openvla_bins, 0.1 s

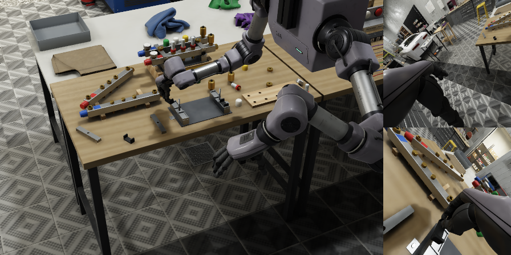R -114 -140 2231, 15 75 64, -61 -44 66, 0, tips 15 39 124, 21 54 126, 5 54 125, -12 43 56, -28 40 51. L 127 106 1294, 1 79 62, 98 11 -15, 96, tips 15 12 123, 26 -105 124, 5 -106 125, -16 -106 122, -40 -102 103. Base. Camera 1335, -1 -79 -61

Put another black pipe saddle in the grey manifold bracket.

134 128 133 127 138 133 0 128 128 128 128 128 128 128 128 128 128 128 128 128 128 128 128 128 128 128 128 128 255 128 128 128 128 128 128 128 128 128 128 128 128 128 128 128 128 128 128
